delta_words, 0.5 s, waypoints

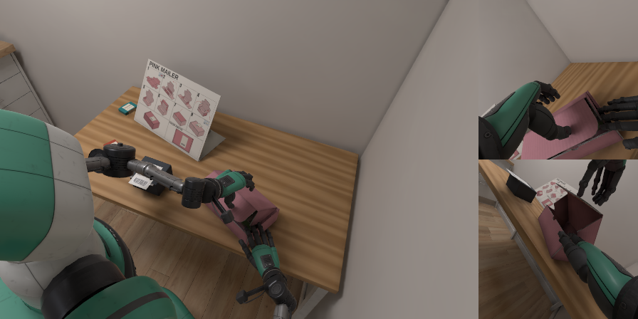R 105 915 388, -9 93 36, -21 -37 90, 30, tips 55 104 74, 27 144 96, 6 153 101, -18 149 92, -40 123 85. L 49 739 510, 23 95 21, -69 31 -65, 65, tips 16 -8 125, 21 -89 125, 4 -89 125, -12 -90 122, -27 -87 110. Base. Camera 937, 5 74 67, 100 -6 0

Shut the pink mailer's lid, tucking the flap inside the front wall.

R right 1 down 4 near 1 tipnear 2 close 1t500500500i501499501m497498502r499490511 L right 18 down 48 away 17 ccw 2 open 9t499509499i500501500m500499500r500500500l499496499 B500500500
